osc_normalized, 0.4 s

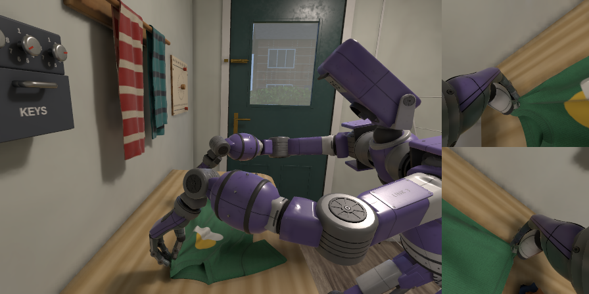R 699 -179 48, -12 0 -99, 99 0 -12, 0, tips 17 48 121, 21 55 125, 5 54 125, -12 50 122. L 706 193 47, -12 0 -99, -99 -1 12, 0, tips 14 -42 122, 19 -56 125, 4 -57 124, -13 -52 122. Base. Camera 549 709 449, 7 -97 -21, -100 -7 2

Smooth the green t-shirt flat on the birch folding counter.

[0.116, 0.003, -0.085, 0.000, 0.018, 0.000, 1.00, 0.000, 0.000, 0.000, 0.000, 0.000, 0.000, 0.000, 0.000, 0.000, 0.000, 0.000, 0.000, 0.116, 0.005, -0.082, -0.001, 0.019, -0.002, 1.00, 0.000, 0.000, 0.000, 0.000, 0.000, 0.000, 0.000, 0.000, 0.000, 0.000, 0.000, 0.000, 0.000, 0.000, 0.000]
